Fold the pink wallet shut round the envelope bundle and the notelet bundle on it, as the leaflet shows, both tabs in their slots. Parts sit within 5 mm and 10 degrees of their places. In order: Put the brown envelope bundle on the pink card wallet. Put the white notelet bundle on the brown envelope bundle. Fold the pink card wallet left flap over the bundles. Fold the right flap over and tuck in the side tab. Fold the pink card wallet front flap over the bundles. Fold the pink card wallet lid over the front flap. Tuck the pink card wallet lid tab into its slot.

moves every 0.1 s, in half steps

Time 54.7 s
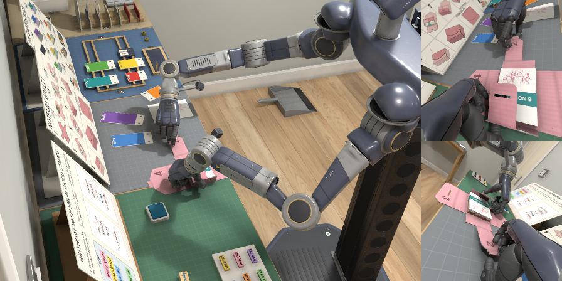C541 R483805603501596473503473404018t517524606i517570608m506543574r490540566l479539560e551754664 L498805556523597508586484451032t516486607i516421609m506457575r490460566l479461560e569760491

R502502494523502501500 Lt500500501
R503502497523500501500
R501504498523500501500
R501504498526500500500t500501500 Lt499500500i499494503
R501504498528500500500
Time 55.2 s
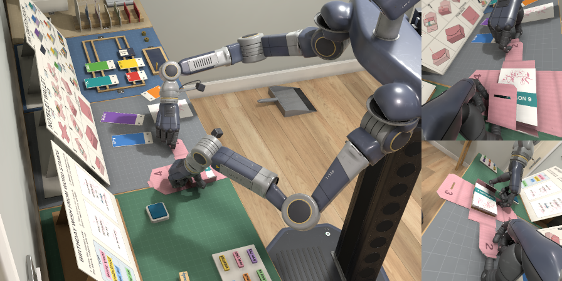C541 R483806603500600496503496400018t516523607i517570608m506543574r490540566l479539560e548749665 L498805556523597508586484451032t515486608i516420609m506457575r490460566l479461560e569760491

R501502496526500500500t501501500
R504498493517500501500i500499500
R505498491512500502500t501502499
R506498489508500499500 Lt501499500
R506500487
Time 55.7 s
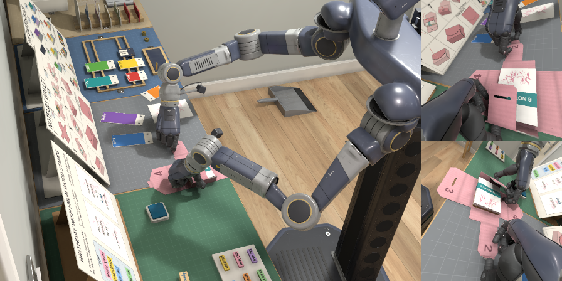C541 R483805603500599510503510401018t516523606i517569608m506543574r490540566l479539560e544745664 L498805556523597507586484451032t515486608i516421609m506457575r490460566l479461560e569760491

R507502485
R507502485494500501500t501502500e500500500
R506500489492500501500t501502500e505504504
R504500493489500501500i500501500e509512502
R502500494484500500500 Lt501500499
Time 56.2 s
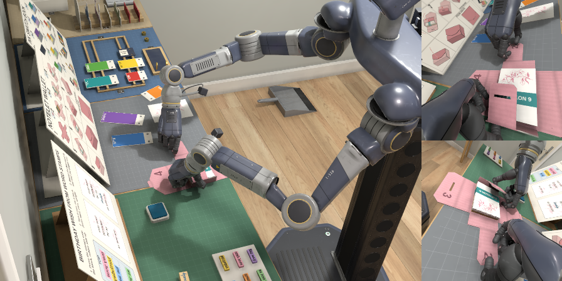C541 R485806599499600503503503400016t517525606i517570608m506543574r490540566l479539560e545746664 L498805556523597508586484451032t516485608i516420609m506457575r490460566l479461560e569760491

R501500498487500500500
hold
R500494503510500501500
R498486506526500500500
R494486513516500500500t500499500
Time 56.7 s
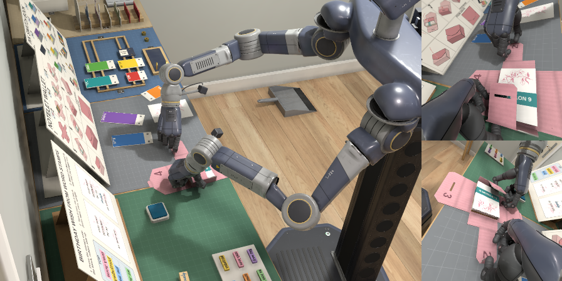C541 R484804600499600509503509400016t518526606i517570607m506543574r490540566l479539560e544745664 L498805556523597508586484451032t516486608i516421609m506457575r490460566l479461560e569760491

R492492519494500501500 Lt500499500
R495500519477500499500t499499500
R498506512467500499500
R498506506464500499500
R500504503466500500500e517528498
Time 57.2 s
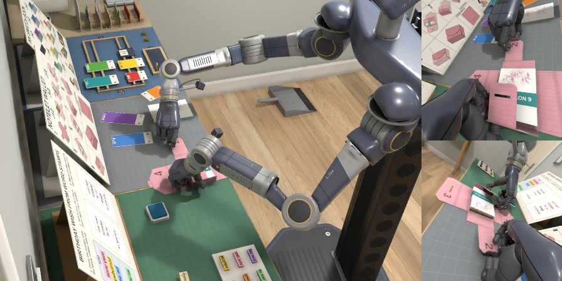C541 R483804603500599484503484401017t517525606i517570607m506543574r490540566l479539560e549751665 L498805556523597508586484451031t516485608i516421609m506457575r490460566l479461560e569760491

R502504501479500501500 Lt500500501
hold
hold
hold
hold
hold
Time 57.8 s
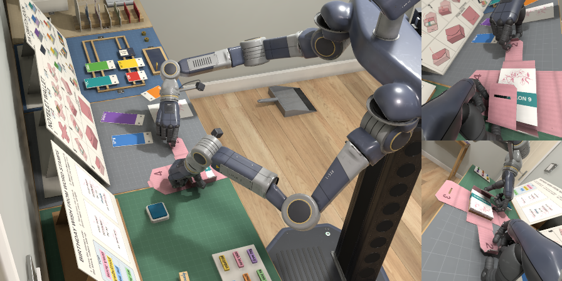C541 R483805603500597478503478403017t517525606i517570607m506543574r490540566l479539560e550753665 L498805556523597508586484451032t515486609i516421609m506457575r490460566l479461560e569760491

R504500493497492500500 Lt500500499
R507498485496484499500
R506490487498480499500
R508480491500480500500
R510470488504480501500
